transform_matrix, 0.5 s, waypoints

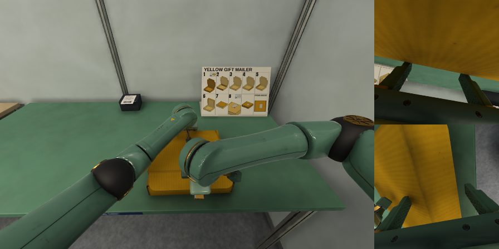R 441 -29 113, 42 0 -91, -91 -3 -42, 101. L 729 14 71, 62 2 -79, -3 100 0, 88. Base. Head 0 38. Camera 177 0 527, 79 0 -61, 0 -100 0
right matrix: 0.033 -0.907 0.420 0.441 -0.999 -0.034 0.004 -0.029 0.011 -0.420 -0.908 0.113; gripper: 0.101
left matrix: -0.786 -0.034 0.618 0.729 -0.028 0.999 0.019 0.014 -0.618 -0.002 -0.786 0.071; gripper: 0.088
base: 0.000 0.000 0.000
head: 0.000 0.658

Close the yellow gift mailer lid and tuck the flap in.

right matrix: 0.035 -0.972 0.231 0.446 -0.999 -0.037 -0.004 -0.029 0.012 -0.231 -0.973 0.127; gripper: 0.082
left matrix: -0.789 -0.033 0.613 0.729 -0.024 0.999 0.023 0.014 -0.614 0.003 -0.790 0.068
